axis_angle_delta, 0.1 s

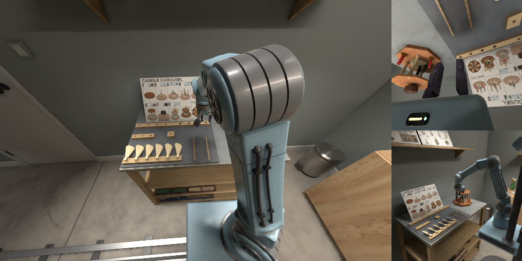R 499 121 225, 16 -3 -99, 17 99 -1, 26. Base. Camera 20 181 660, 68 -3 -73, -5 -100 0

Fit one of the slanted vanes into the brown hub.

position: -2.6 4.6 -2.7; rotation: 0.15 0.80 0.58 4.3
